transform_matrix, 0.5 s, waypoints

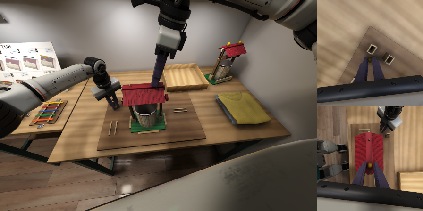R 444 -95 278, 8 23 -97, 94 -34 0, 26. L 588 112 28, 0 0 -100, 50 -87 0, 15. Base. Head -16 50. Camera 144 -21 510, 61 -18 -77, -28 -96 0
right matrix: 0.329 0.941 0.083 0.444 0.912 -0.339 0.230 -0.095 0.244 0.000 -0.970 0.278; gripper: 0.026
left matrix: 0.866 0.501 0.000 0.588 0.501 -0.866 -0.004 0.112 -0.002 0.003 -1.000 0.028; gripper: 0.015
base: 0.000 0.000 0.000
head: -0.281 0.879

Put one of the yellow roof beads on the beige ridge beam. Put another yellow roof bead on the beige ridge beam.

right matrix: 0.329 0.941 0.083 0.442 0.912 -0.339 0.230 -0.098 0.244 0.000 -0.970 0.294; gripper: 0.000
left matrix: 0.865 0.501 0.001 0.588 0.501 -0.865 -0.004 0.112 -0.001 0.004 -1.000 0.028; gripper: 0.000
head: -0.278 0.878
